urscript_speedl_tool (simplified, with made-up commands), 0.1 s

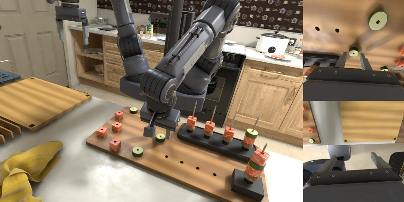R -311 160 800, 0 100 0, -94 0 34, 110. L 67 378 497, 16 91 37, -92 0 40, 42. Base. Camera 421, 4 46 88, 100 -9 0

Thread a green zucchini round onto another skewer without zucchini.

right: speedl(in_tool([0.000, 0.000, 0.000, 0.00, 0.00, 0.00]), a=5)
right: rq_move(0)
left: speedl(in_tool([0.013, 0.002, 0.032, 0.00, 0.00, 0.00]), a=5)
left: rq_move(165)
set_base([0.000, 0.000, 0.00])
